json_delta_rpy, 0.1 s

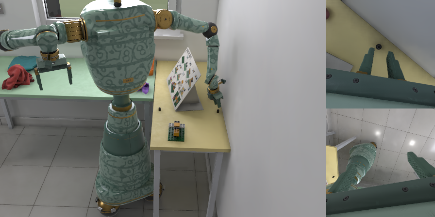R 361 -391 528, 1 1 -100, 0 -100 -1, 110. L 195 575 72, -1 33 -94, 100 0 -1, 28. Base. Camera 1621 -495 1233, -74 36 -57, 42 91 2

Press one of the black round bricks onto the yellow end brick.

{"left": {"position": {"x": -1.3, "y": 2.7, "z": -4.3}, "rotation": {"roll": 0.4, "pitch": 0.0, "yaw": 0.7}}}
